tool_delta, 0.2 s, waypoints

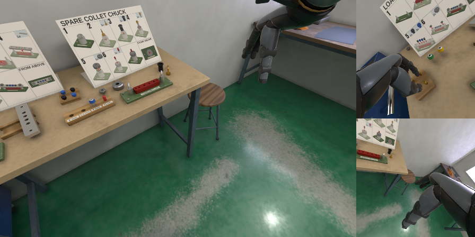R 190 184 357, 0 100 0, 7 0 100, 96, tips 17 -13 122, 29 106 123, 6 107 125, -18 107 121. L -815 376 216, -1 100 2, 60 2 -80, 11, tips 17 -27 123, 25 -65 125, 6 -44 75, -13 -40 67. Base. Camera 454, 0 73 69, 100 0 0

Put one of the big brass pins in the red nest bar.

R498500500 L501503504499499501499t500500500i500500500m500499500r500500500 B500500500
